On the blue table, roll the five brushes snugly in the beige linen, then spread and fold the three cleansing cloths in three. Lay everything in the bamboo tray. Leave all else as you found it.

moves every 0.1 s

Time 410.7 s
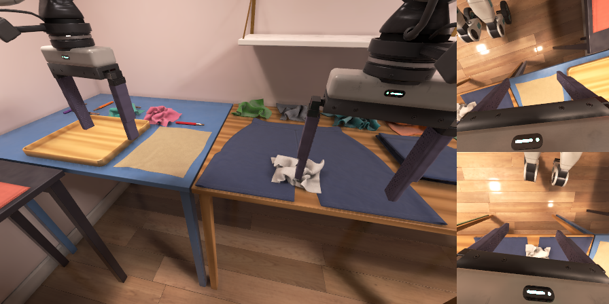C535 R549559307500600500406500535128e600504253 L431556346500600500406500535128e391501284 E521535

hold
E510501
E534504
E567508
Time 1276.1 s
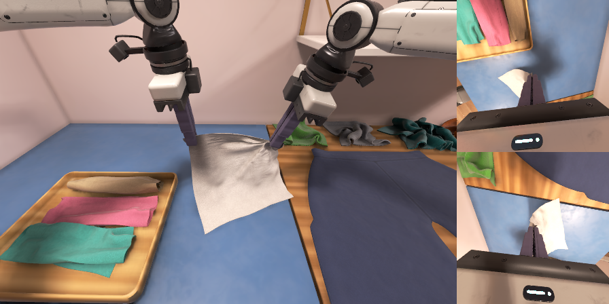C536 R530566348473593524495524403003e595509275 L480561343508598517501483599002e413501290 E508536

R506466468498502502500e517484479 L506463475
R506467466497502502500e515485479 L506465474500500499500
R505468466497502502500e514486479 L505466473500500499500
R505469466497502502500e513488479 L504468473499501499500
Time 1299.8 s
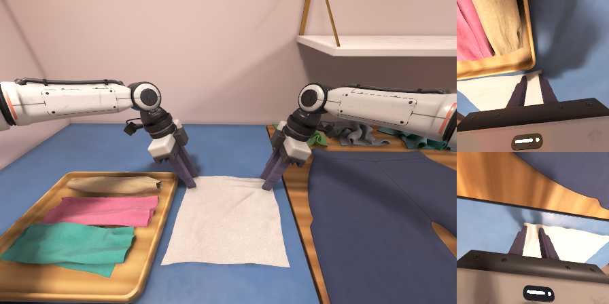C536 R527602348469595501499500400032e589528285 L475602350531595499501500600032e403526297 E508536

L500501501500500500494
hold
L500501500
R500501501500500500494 L500501500500500500494
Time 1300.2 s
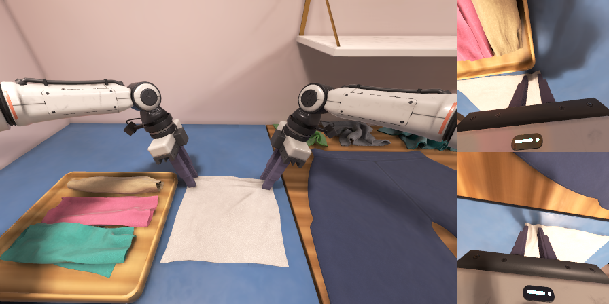C536 R527602348469595501499500400023e589528285 L475602350531595499501500600026e403526297 E508536

R500501501500500500494
R500501500500500500494
R500501500500500500494
R500501500500500500494 L500501500500500500494
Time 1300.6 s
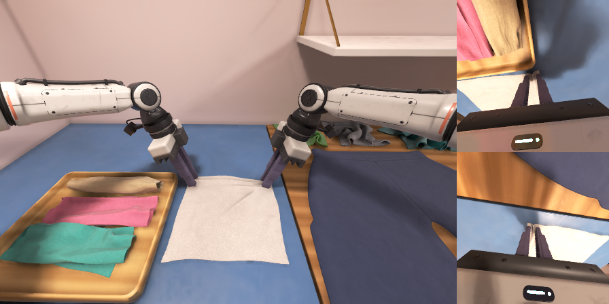C536 R527602348469595501499500400011e589528285 L475602351531595500501500600014e403526297 E508536

R500501501500500500495
R500501501500500500497 L500501500500500500495
R500501500500500500497
L500501500500500500497
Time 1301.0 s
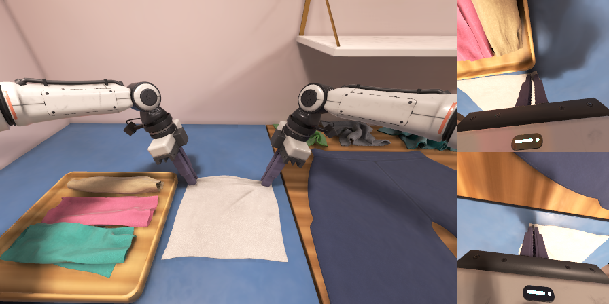C536 R527602348469595501499500400003e588528285 L475602350531595500501500600003e403526297 E508536

hold
L500501500500500500497
R500501500500500500497
hold
L500501500500500500504
R500501500500500500504
hold
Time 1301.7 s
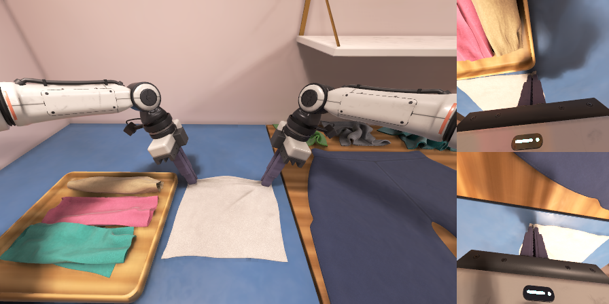C536 R527602348469595501499501400003e589528285 L475602350531595500501500600003e403526296 E508536

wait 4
R500498500 L500498500
R500495499 L500495499
R499489498 L500489498
R499485497 L500484497
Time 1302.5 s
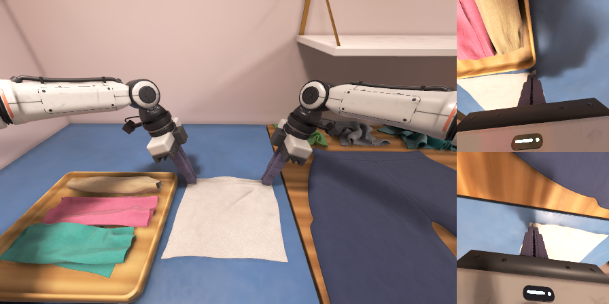C536 R527600348469595501499501400003e589527285 L475600350531595500501500600003e403525296 E508536

R500481494 L499480495
R500478492 L499477492
R499475490e504483494 L499475489e496486493
R499474487499500500500 L499474487
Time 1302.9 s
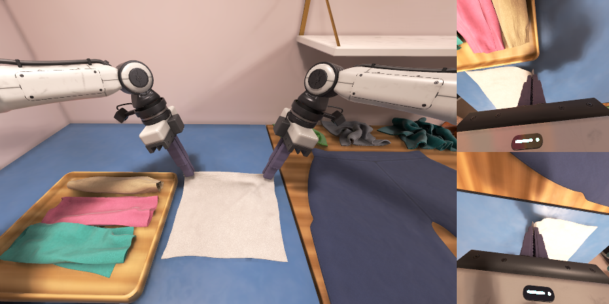C536 R527590345469595501499501400003e591521282 L474590346531595500501500600003e401520293 E508536

R499475484 L499475484
R499477482 L499476482
R499479479 L499478479
R499480477 L499480477
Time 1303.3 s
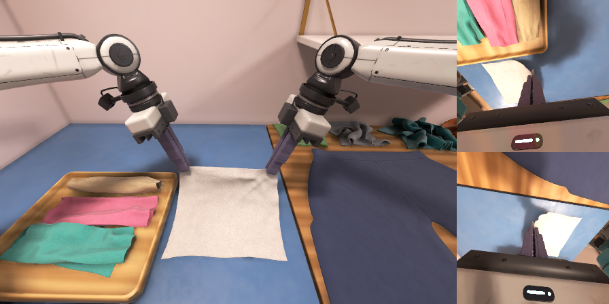C536 R527580337469595501499500400003e595515278 L474579339531595500501499600003e396516289 E508536

R499483476e510486487 L499483475e491491488
R499485475 L499485474e491491488
R499488473 L498488472e490494488
R499491471 L498491471
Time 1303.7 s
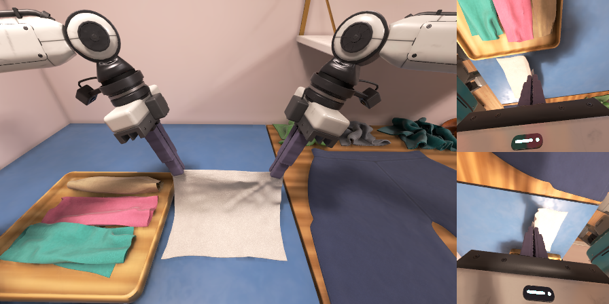C536 R526573325469595501499501400003e601509272 L473572327531595500501499600003e391513283 E508536

R499495470 L499495470
R499497471 L499497470
R498500471 L498500470
R498503470e510495488 L498503470
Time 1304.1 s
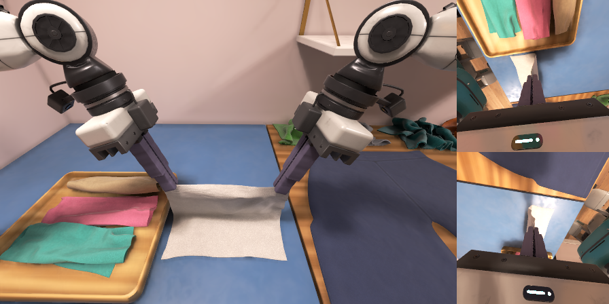C536 R526571312469595501499501400003e607508266 L473571314531595500501499600003e386513277 E508536

R499506471 L499506471
R499509472 L499509472e493502491
R499511475 L499511475e493502491
R499511477 L499512477
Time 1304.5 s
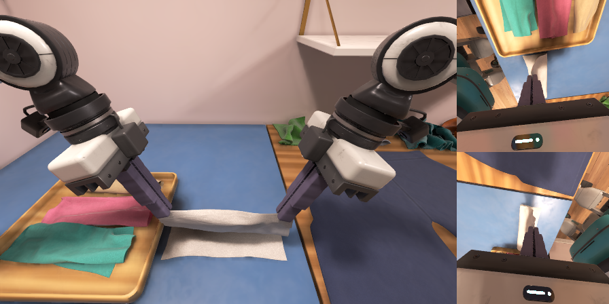C536 R525575300469595501499500400003e611507261 L472575301531595500501499600003e382515273 E508536

R500513480 L499513480
R500514483 L500514482
R500514485 L500514484
R500513487 L500513486
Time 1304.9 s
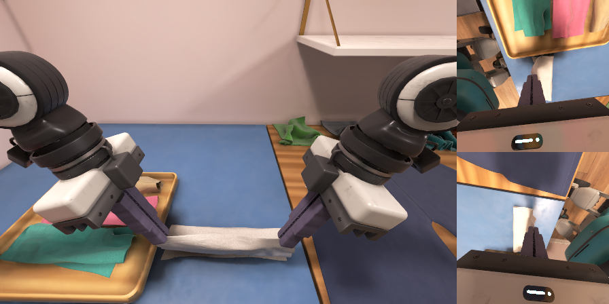C536 R525581292469595500499500400003e614509260 L472581293531595500501500600003e379517271 E508536

R500510490 L499510490
R500507493e500498498 L499507493
R500503496
hold
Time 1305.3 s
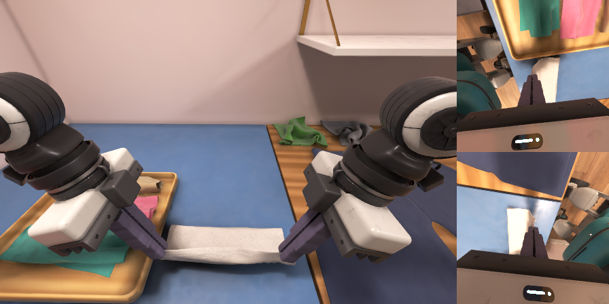C536 R525584289469595500499500400003e614508259 L472584290531595500501500600003e378519270 E508536

R500500500
L500500500
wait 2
R500503498 L501503498
R500506496 L501507496
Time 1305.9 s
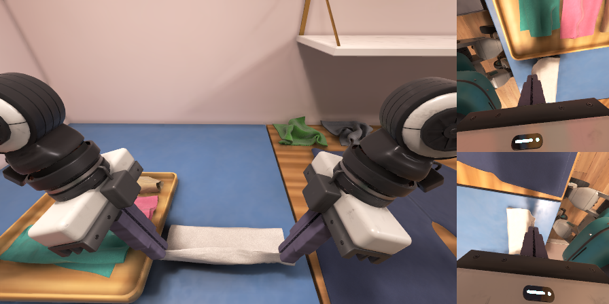C536 R525585288469595500499500400003e614509259 L472584289531595500501500600003e378519270 E508536

R500509496 L500510497
R500511499 L500511500
R500510506 L500510507
R500508513 L500508513e504498504
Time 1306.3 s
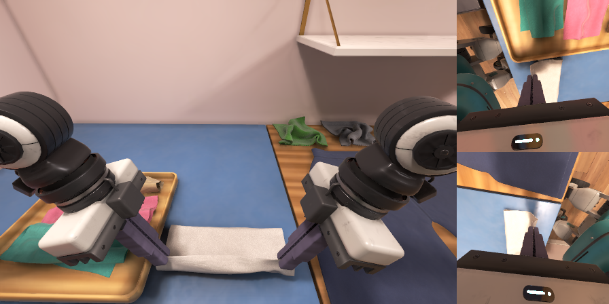C536 R525589288469595500499500400003e614510260 L472589290531595500501500600003e378520271 E508536

R500506517 L500506517
R501505518 L501505519
R501506518 L501507518
R500509517 L500509516
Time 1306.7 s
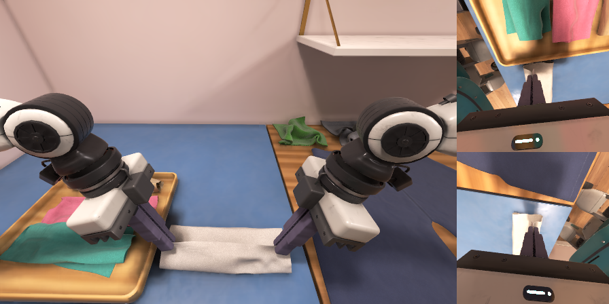C536 R525592296469595500499500400003e613513264 L472592298531595499502500600003e380520274 E508536

R500511514 L500510514
R500511511e496502505 L500511512
R500511508 L500512508
R500510506 L500511505
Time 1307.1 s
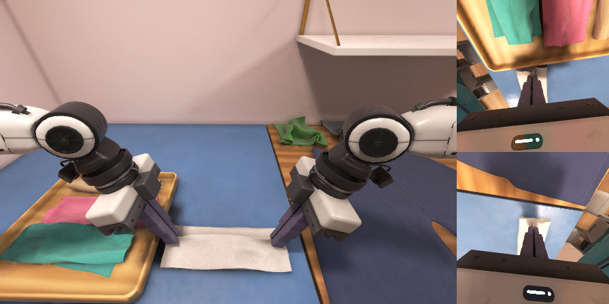C536 R525597301469595500499500400003e611515267 L472597303531595499502500600003e382522277 E508536

R501509504 L500508504
R501506503 L500506503
R500503501
hold
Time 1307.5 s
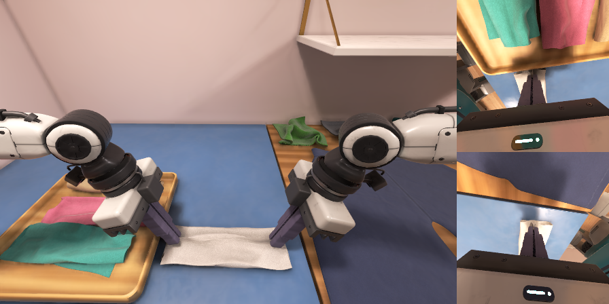C536 R525599303469595500499500400003e610516268 L472599304531595500502500600003e382523278 E508536

hold
hold
R500501500 L500502500
R500502499500500500510 L500503499500500500510
R500502499500500500506 L500503499500500500506
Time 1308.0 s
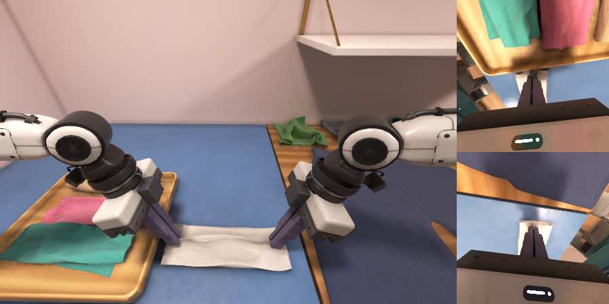C536 R525600302469595500499500400004e610516268 L472600304531595500502500600003e382523278 E508536

R500502500500500500513 L500502500500500500513
hold
R500500500500500500509 L500500500500500500509
R500499501
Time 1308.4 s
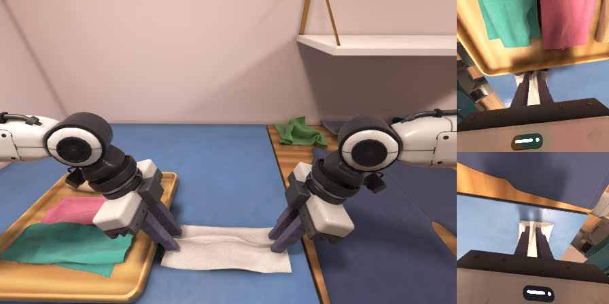C536 R525600302469595500499500400022e610517268 L472600304531595500502500600022e382523278 E508536

L500500501
hold
R500500500500500500506 L500500500500500500507
L500499500
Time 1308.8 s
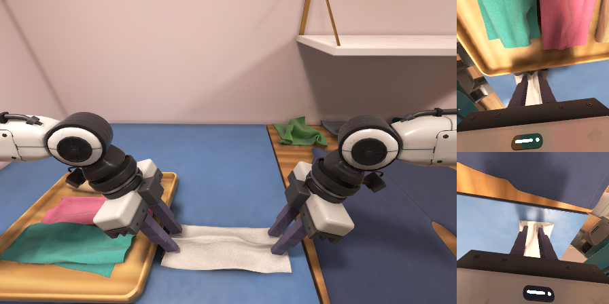C536 R525600302469595500499500400028e610517268 L472600304531595500502500600029e382523278 E508536

R500500501500500500505 L500499501500500500504
R500499501 L500499501
R500498501 L500499501
R500497502 L500497501
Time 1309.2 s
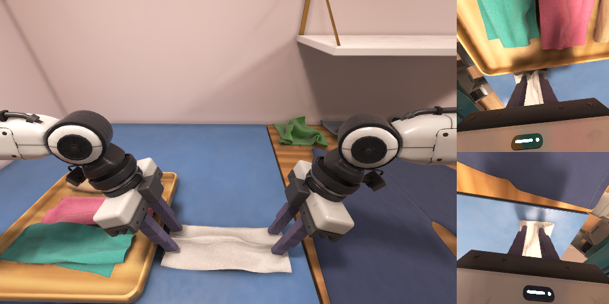C536 R525600303469595500499500400033e610516268 L472600304531595500501500600033e382523278 E508536

R500496502500500500504 L500495502500500500504
R500494501 L500494502
R500491502 L501492502
R500488502 L501488502e502492499
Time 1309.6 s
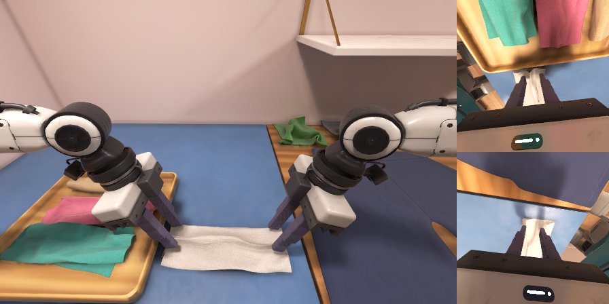C536 R525596304469595500499500400037e610516268 L473596305531595500501500600037e382522278 E508536

R500486502 L500486502
R500488502 L499488502
R500491502 L500491502
L500495501
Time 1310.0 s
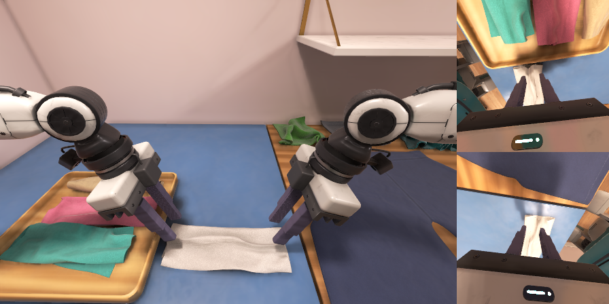C536 R525592304469595500499500400037e610514267 L472591306531595500501500600037e383520277 E508536

R500499500
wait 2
R500503499500500500503 L500503499500500500503
R500505498500500501500 L501506499499500500500
R500508497499501502500e502503499 L501509498
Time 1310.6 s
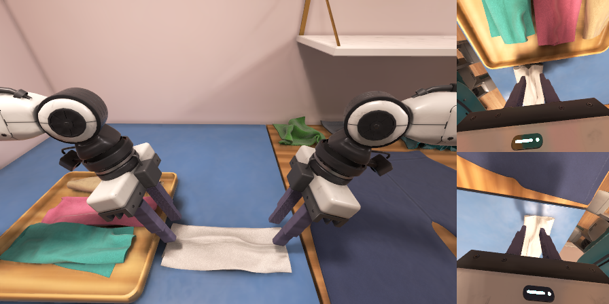C536 R525593304468595500499500400037e611515267 L473593306531595499501501600040e383520277 E508536

R500511497499500503500e503504499 L501511497499500500500
R499512497499500503500e504507500 L501512497499500500500
R499512497499500502500 L502512498499500500500
R500511498499500501500 L501510499
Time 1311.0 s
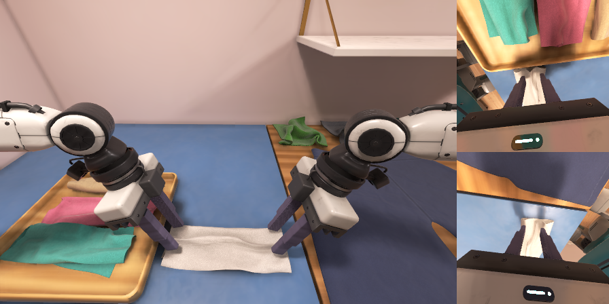C536 R525598303465594498499498400040e612518267 L473598304531595497501502600040e383522279 E508536

R500508499 L500508500
R500507500 L500507500
R500506500 L500506500
R500505500 L500505500
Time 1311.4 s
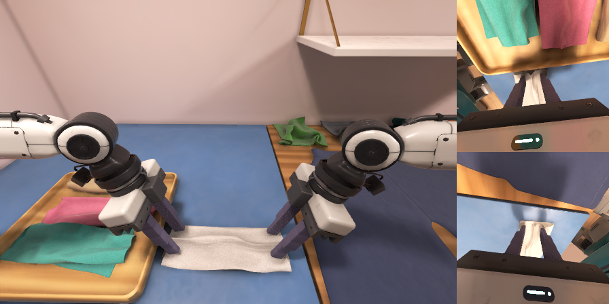C536 R525601303464593498499498400040e612519267 L473601304531595497501502600039e383523279 E508536

R500503500 L500503500
R500502500
hold
hold
R500501500500500500495 L500502499499500501495
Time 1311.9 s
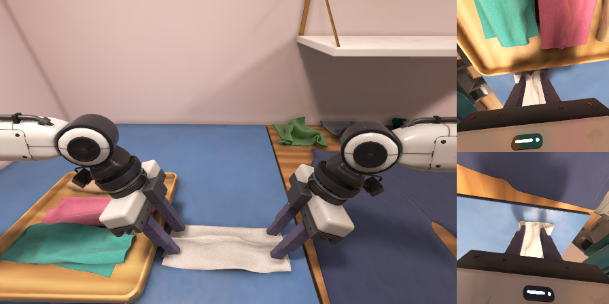C536 R525602303464593498499498400040e612520268 L473602305531595498502502600040e383523279 E508536

hold
L500502500499500500500
hold
R500501500500500500497 L499501500500500500497
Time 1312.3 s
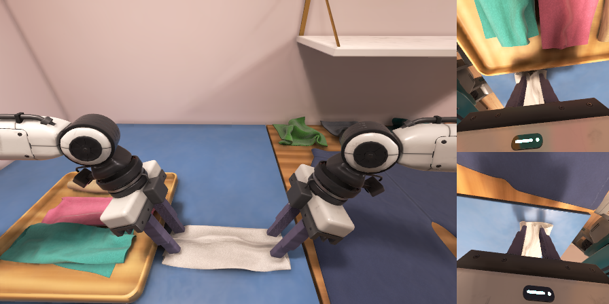C536 R525602303464593498499498400032e612520268 L473602305531595497502502600032e384523280 E508536

L499501500500500500490
R500501499499500500496 L500501499499500500496
hold
R500502499499500500494 L500501499499500500497
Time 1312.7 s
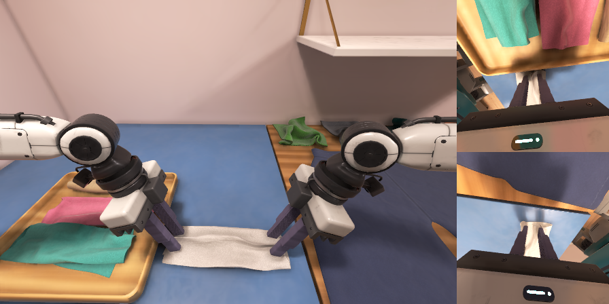C536 R525602302464593498499497400022e612520268 L473602304531595496502503600027e384523280 E508536

R500501498 L500501498
R501501497499500500494 L500501498
L500501497499500500500
R500502498499500500493 L499501497499500500493
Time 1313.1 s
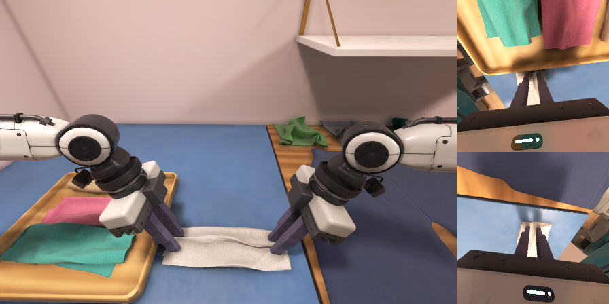C536 R525602302464593497499496400010e612520267 L473602303531595496501504600015e384523279 E508536

R500501497498500500500 L499501498498500500500
R500501497498500500497 L500501498498500501494
R500502498 L500501497
R500502498499500500497 L500501498499500500497
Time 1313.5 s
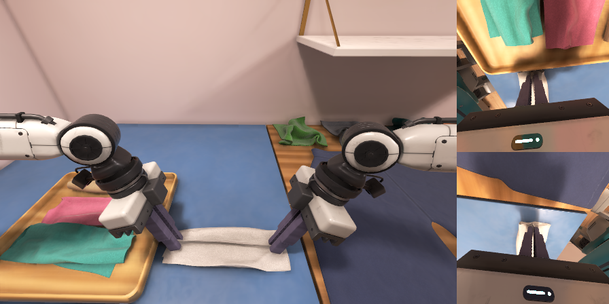C536 R525602301464593496499495400003e612520267 L473602302531595494501506600004e384523280 E508536

R500501497 L500501498
R500501498499500500500 L500501498499500500497
R500502498
hold
R500501499499500500504 L499501500500500500504
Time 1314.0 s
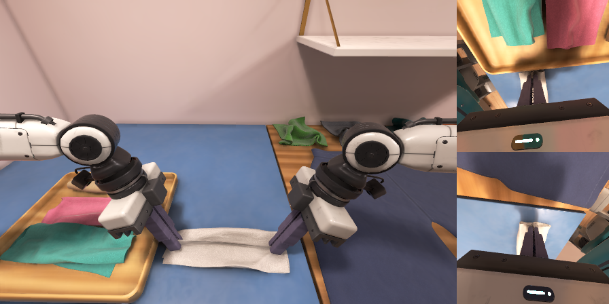C536 R525602300464593495499494400003e613520267 L473602302531595493501507600004e384524280 E508536

hold
hold
hold
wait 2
R499502500500500499510
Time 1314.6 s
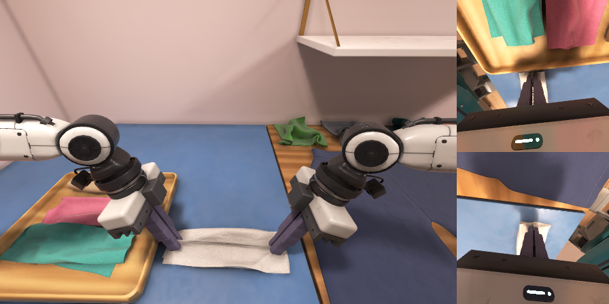C536 R525602300464593494499493400003e613520267 L473602302531595493501507600004e383524279 E508536

R499502500499500499513
R499502501
R500502502500500500506 L500501500
R500502503
